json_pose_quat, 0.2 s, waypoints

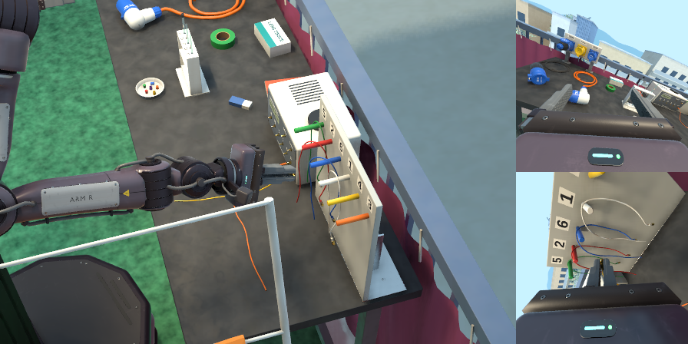R 458 -447 1032, 91 -19 -38, -42 -34 -84, 5. L 377 397 996, 96 -26 -7, -23 -93 29, 110. Base. Camera -139 -1261 2186, 36 55 -75, 83 -56 -2
{"right": {"position": [0.458, -0.447, 1.032], "rotation": [0.253, -0.649, 0.517, -0.497], "gripper": 0.005}, "left": {"position": [0.377, 0.397, 0.996], "rotation": [0.189, 0.732, 0.010, 0.655], "gripper": 0.110}, "base": [0.000, 0.000, 0.000]}

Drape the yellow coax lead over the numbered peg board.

{"right": {"position": [0.442, -0.493, 1.056], "rotation": [0.300, -0.562, 0.556, -0.534], "gripper": 0.000}, "left": {"rotation": [0.189, 0.732, 0.009, 0.654]}}
